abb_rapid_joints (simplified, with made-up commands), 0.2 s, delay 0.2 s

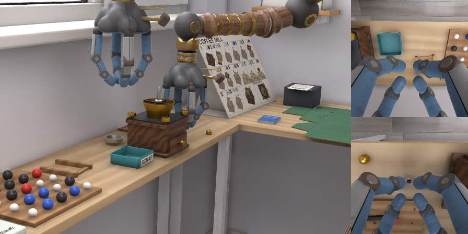R joints 51 30 -100 95 29 -88 13, 531 -74 50, 1 0 -100, 79 61 0, 26, tips 0 -23 179, 22 0 179, 0 22 179, -23 0 178. L joints 60 74 -113 111 66 -76 6, 573 281 229, 0 1 -100, -62 79 0, 25, tips 0 22 179, 22 0 179, 0 -22 179, -22 0 179. Torso joints 544. Camera 7 1529 461, 32 -92 -23, -94 -33 4
T_ROB_R: MoveAbsJ [50.6,29.8,-100.4,94.6,28.9,-88.4,13.0], v10, fine, tool0;
T_ROB_R: g_MoveTo 25.7;
T_ROB_R: Set_thumb [0.0,-23.1,178.7];
T_ROB_R: Set_index [22.4,-0.2,178.6];
T_ROB_R: Set_middle [0.4,22.2,178.6];
T_ROB_R: Set_ring [-22.7,0.4,178.5];
T_ROB_L: MoveAbsJ [60.2,74.3,-113.1,111.5,65.8,-75.6,5.9], v10, fine, tool0;
T_ROB_L: g_MoveTo 25.1;
T_ROB_L: Set_thumb [0.0,22.3,178.6];
T_ROB_L: Set_index [22.3,-0.1,178.6];
T_ROB_L: Set_middle [0.1,-22.4,178.6];
T_ROB_L: Set_ring [-22.2,0.3,178.8];
Set_torso [543.5];

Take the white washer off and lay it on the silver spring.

T_ROB_R: MoveAbsJ [41.7,32.2,-92.8,100.3,32.2,-97.0,18.3], v300, fine, tool0;
T_ROB_R: g_MoveTo 27.7;
T_ROB_R: Set_thumb [0.0,-24.2,178.7];
T_ROB_R: Set_index [23.8,-0.2,178.7];
T_ROB_R: Set_middle [0.4,23.6,178.7];
T_ROB_R: Set_ring [-22.7,0.4,178.8];
T_ROB_L: Set_thumb [0.0,22.2,178.6];
T_ROB_L: Set_index [22.1,-0.1,178.6];
T_ROB_L: Set_middle [-0.1,-22.7,178.6];
T_ROB_L: Set_ring [-22.8,0.2,178.8];
